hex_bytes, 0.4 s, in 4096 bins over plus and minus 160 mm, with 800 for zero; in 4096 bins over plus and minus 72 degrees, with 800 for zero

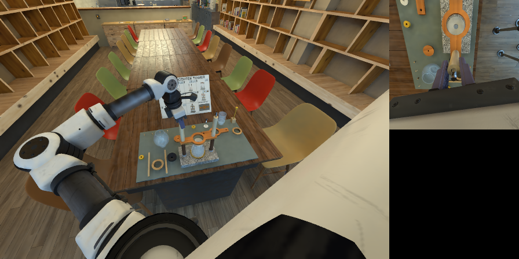R -62 445 462, 16 98 7, 42 0 -91, 21. Base. Head -32 46. Camera 1463, 0 72 69, 100 0 0

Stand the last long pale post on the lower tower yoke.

7FA803827800800800B26800800800800800
